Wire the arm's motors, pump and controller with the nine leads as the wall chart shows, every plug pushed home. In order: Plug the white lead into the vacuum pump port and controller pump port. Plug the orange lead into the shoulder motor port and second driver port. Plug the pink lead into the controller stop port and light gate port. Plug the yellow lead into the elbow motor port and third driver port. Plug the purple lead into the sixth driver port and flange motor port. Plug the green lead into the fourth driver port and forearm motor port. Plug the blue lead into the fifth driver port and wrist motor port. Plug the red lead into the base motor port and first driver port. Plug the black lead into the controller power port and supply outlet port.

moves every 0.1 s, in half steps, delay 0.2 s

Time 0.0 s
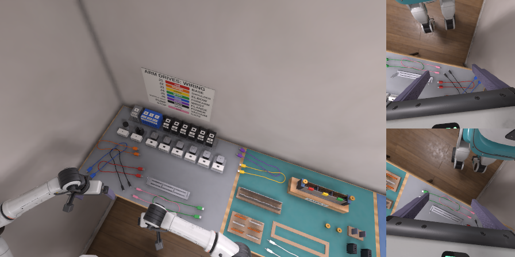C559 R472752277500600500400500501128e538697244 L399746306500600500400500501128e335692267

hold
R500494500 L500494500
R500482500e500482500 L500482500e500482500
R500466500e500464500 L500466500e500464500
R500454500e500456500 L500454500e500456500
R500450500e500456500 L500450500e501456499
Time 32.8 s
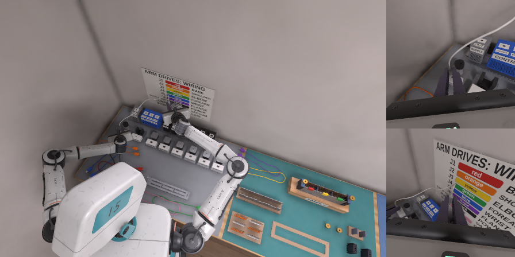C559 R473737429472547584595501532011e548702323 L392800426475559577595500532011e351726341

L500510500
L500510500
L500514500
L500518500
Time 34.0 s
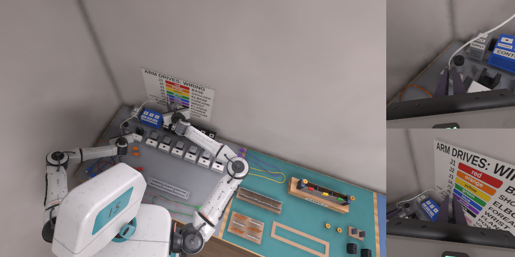C559 R473736429472546584595501532011e548702323 L392804426474557578595500532011e352729342

L499542501
L499546501
L500506503496500499500
hold
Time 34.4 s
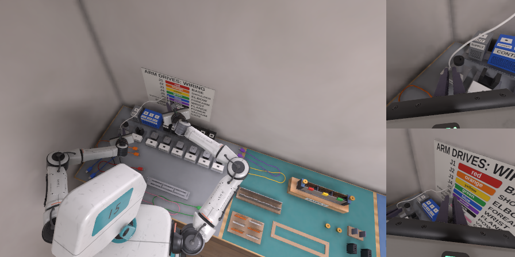C559 R473736428472546584595501532011e548702323 L392804426474555579595500532011e353731341

hold
hold
hold
hold
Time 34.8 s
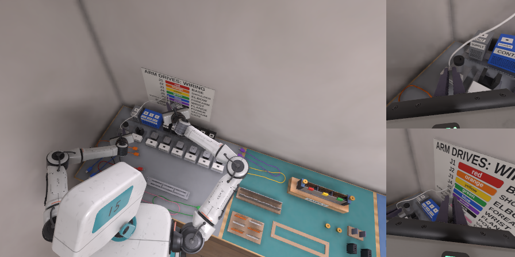C559 R473736429472546584595501532011e548702323 L392805426474557578595500532011e352730341

hold
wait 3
L500500500500500500500
hold
hold
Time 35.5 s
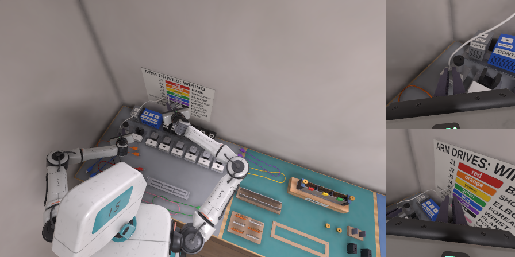C559 R473736429472547584595501532011e548702323 L392805426474557578595500532011e352730341

hold
L500500500500500500510
hold
hold
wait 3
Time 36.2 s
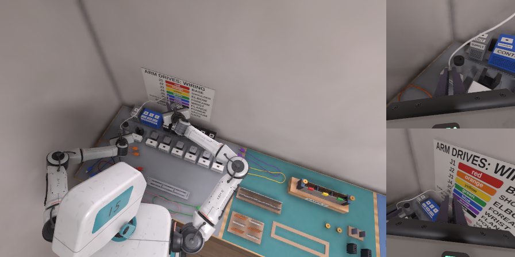C559 R473737429472547584595501532011e548702323 L392805426474557578595500532021e352730341

L501498499499500499500
L504486487494502497500
L506468473
L512442461
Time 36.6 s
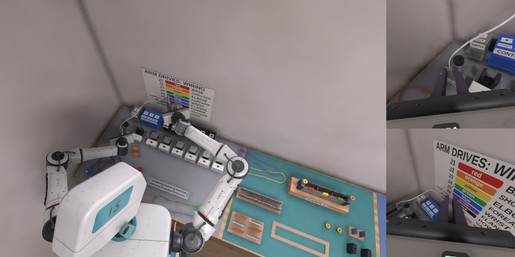C559 R473737430472547584595501532011e548702323 L392803425475558577595500531021e351729341

L516420457497502500500
L517410459494504500500e479444493
L517406464493504499500e480440489
L518404470490504499500e481442488
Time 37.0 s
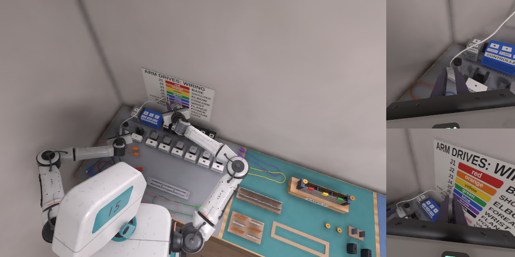C559 R473737429472547584595501532011e548702323 L395788416477560576596500529021e346720339

R494504500 L516404474490506499500e485444486
R477508501 L518402475490506499500
R455518498 L518404473489506497500
R429526499 L519404471489508497500
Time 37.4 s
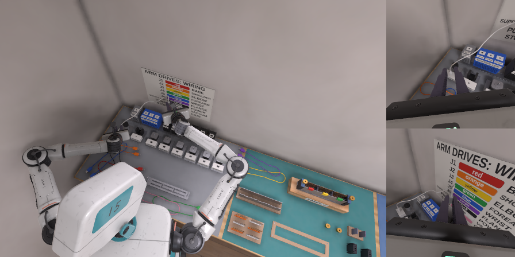C559 R470738429472547584595501532011e547702324 L400764409482566572597501524021e342707336

R409532500e436514541 L519404471490508499500
R401536500e428516542 L519406471490508499500
R401538500e422518539 L519406471489508497500
R404536500 L519404471491506497500
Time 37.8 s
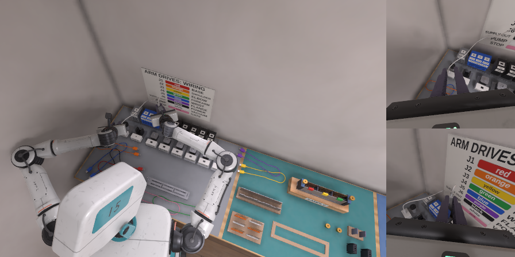C559 R453744429472547584595501532011e534705332 L403745403487571569598501518021e341697333

R402536498 L520404470491506497500
R402538498 L520406470491506497500e515452487
R404542500 L518408473493506499500
R409550500501500499500e408530512 L518412475496506499500
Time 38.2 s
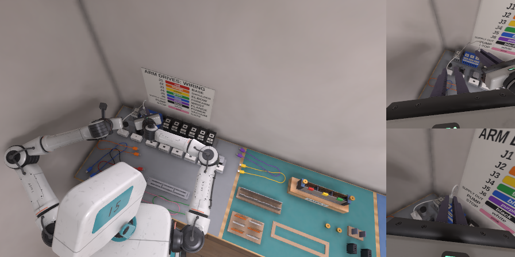C559 R431753430472547584595501531011e516711338 L408724396491576564599500513021e343687330

R419560501 L515426478496504499500
R443574502 L509448484
R478582509 L505470491
R525572529 L504488498
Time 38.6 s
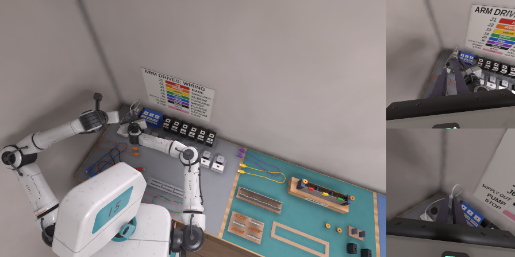C559 R414766430473547584595500531011e498720340 L410708391494578562599500510021e347680328

R562552548
R582530559e537512502
R584518560e537502499
R578514555e528502499
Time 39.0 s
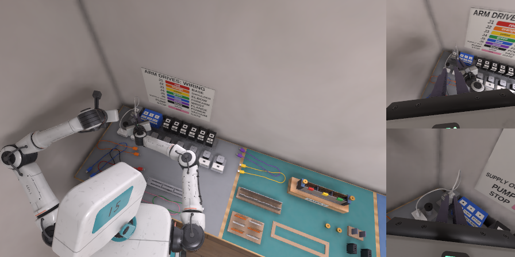C559 R424778439472547584595500531011e502727340 L411706391494578562599500510021e348679328

R565516545e516506501
R538520527
R516522509
L499500499
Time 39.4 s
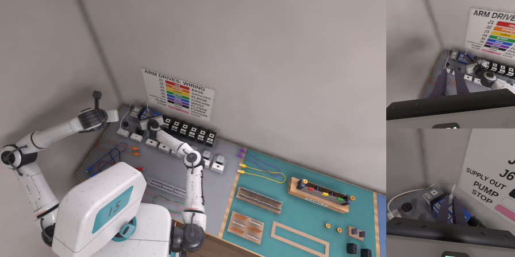C559 R438782449472547584595500532011e506728340 L411706391494578562599500510021e348679328

R501502501
hold
hold
hold
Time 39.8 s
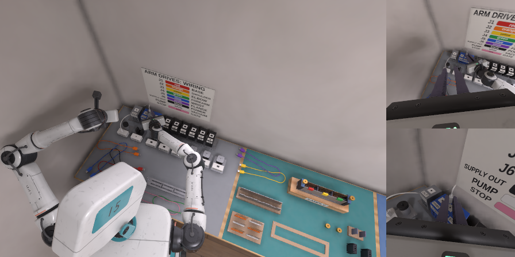C559 R438783449472547584595500531011e506729339 L411706391494578562599500510021e348679328

R503504500
R506508500
R507510501
R503510500
R500510500
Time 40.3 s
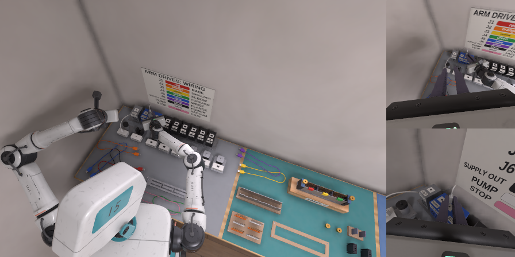C559 R439785449472547584595500531011e506730339 L411706391494578562599500510021e348679328

R499510501
R500512500
R500512500
R500512500
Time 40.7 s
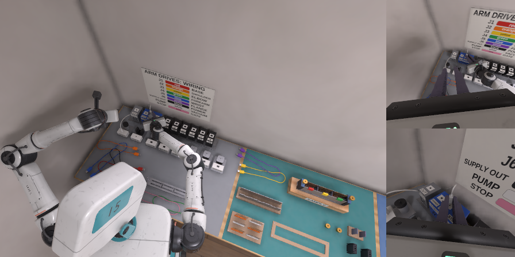C559 R439787449472546584595500532011e505732339 L411706391494578562599500510021e348679328

R500512500
R500516500
R500518500
R500520500
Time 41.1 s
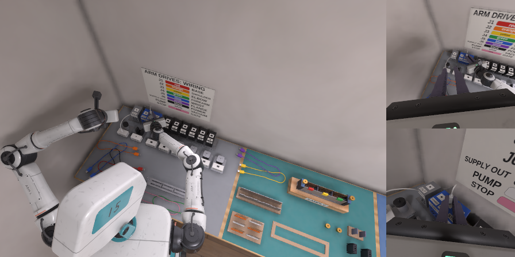C559 R439789449472546584595500532011e505734339 L411706391494578562599500510021e348679328

R500520500
R500524500
R500528500
R500532500
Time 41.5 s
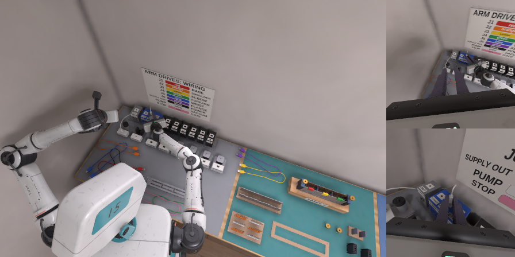C559 R439790449472545585595500531011e505735338 L411706391494578562599500510021e348679328

R500534500
R500534500
R500538500
R500544500
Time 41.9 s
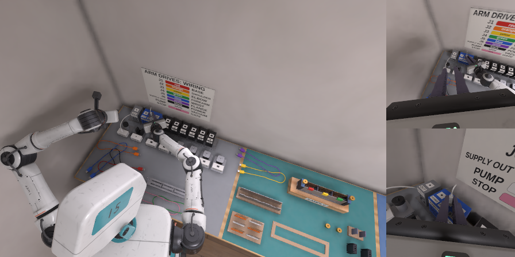C559 R439791449472544585595500532011e504737338 L411706390494578562599500510021e348679328

R500548500
R500506506499500499500
hold
R499506504
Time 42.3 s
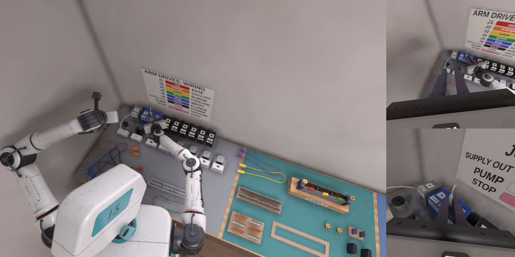C559 R439791449472543586595500532011e505738338 L411706390494578562599500510021e348679328

hold
hold
hold
R500502503
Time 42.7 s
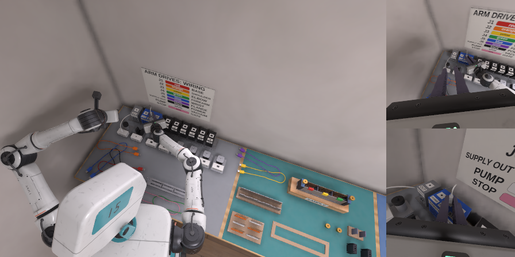C559 R439791449472544585595499532011e505737338 L411706391494578562599500510021e348679328

hold
hold
hold
R500500500
hold
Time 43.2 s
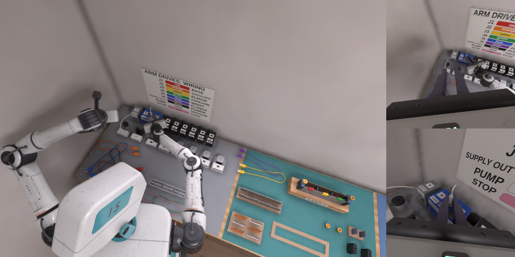C559 R439791449472544585595499532011e505737338 L411706391494578562599500510021e348679328

hold
hold
R500500500500500500510
hold
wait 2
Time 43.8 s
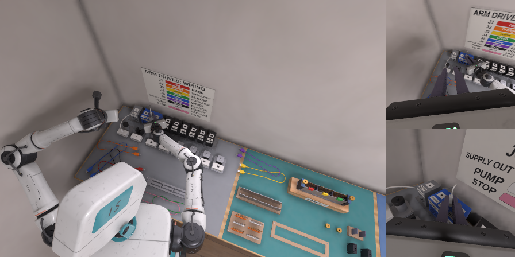C559 R439791449472544585595499532011e505737338 L411706391494578562599500510021e348679328

hold
R503492494
R508478486
R513452471
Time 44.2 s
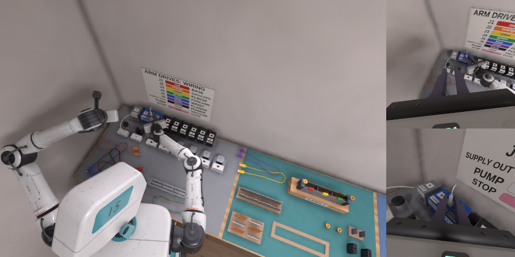C559 R439790449472544585595499532021e506737338 L411706391494578562599500510021e348679328

R517428456499500501500
R526412453e573438495
R531408455e565432493
R541414454e570438484
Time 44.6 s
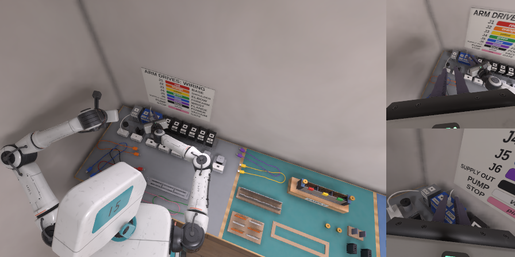C559 R443776440472544585595500531021e520728338 L411706391494578562599500510021e348679328

R552422451e577450474
R562434446e578456467
R565434446e577452460
R566442442e574462454
